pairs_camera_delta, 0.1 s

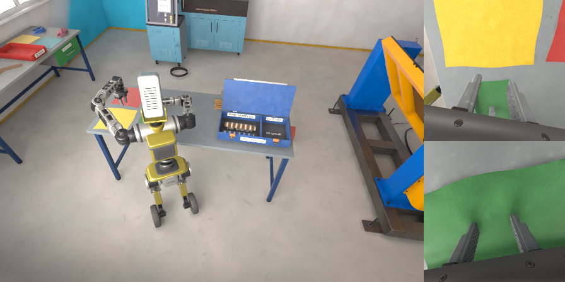R -497 -162 2009, -2 68 73, 99 12 -8, 50. L -718 -313 1913, -2 68 73, 39 -67 63, 40. Base. Camera 1386, 2 -68 -73

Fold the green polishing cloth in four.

R: position x=+0 y=+1 z=+2 rotation rx=+0.0 ry=+0.0 rz=+0.1 | L: position x=+0 y=+0 z=+0
